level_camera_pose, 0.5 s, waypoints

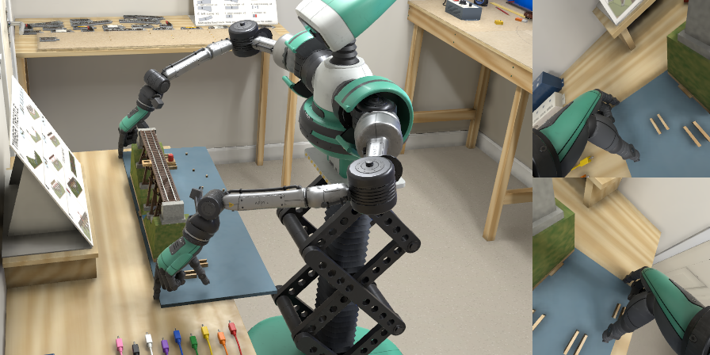R -334 955 2001, 20 98 5, -94 21 -27, 70, tips 15 -13 123, 15 101 125, 6 44 74, -10 40 66, -21 39 59. L -132 955 1315, 19 98 6, 94 -20 28, 67, tips 16 9 124, 15 -103 125, 6 -43 74, -10 -40 66, -22 -39 60. Base. Camera 981, 3 46 89, 100 -6 0
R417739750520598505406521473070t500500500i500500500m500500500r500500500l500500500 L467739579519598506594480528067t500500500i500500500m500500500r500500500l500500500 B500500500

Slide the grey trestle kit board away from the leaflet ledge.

R416738750520598505406521473065i500490502m501500500r500501499 L466738578520598506594479528063i500509502m500500499
